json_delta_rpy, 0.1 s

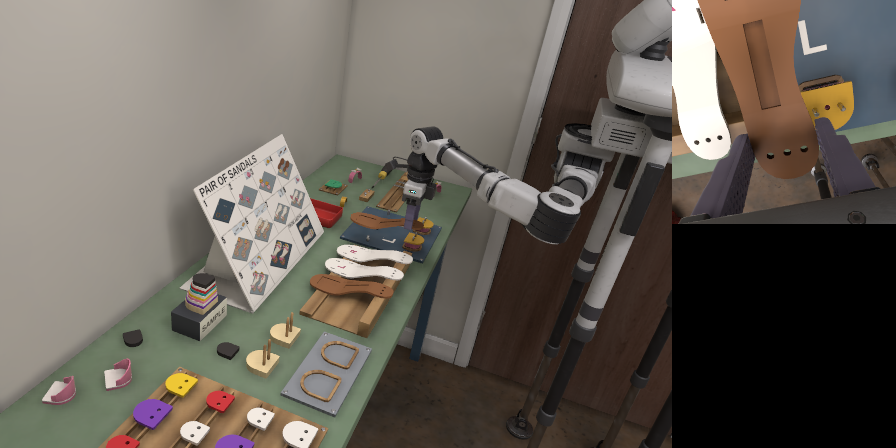R 611 198 109, -1 0 -100, 0 -100 0, 48. Base. Camera 373 1486 761, 29 -83 -47, -92 -38 11

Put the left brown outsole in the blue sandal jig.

{"arm": {"position": {"x": -0.1, "y": -10.8, "z": -8.4}, "grip": 0.35}}
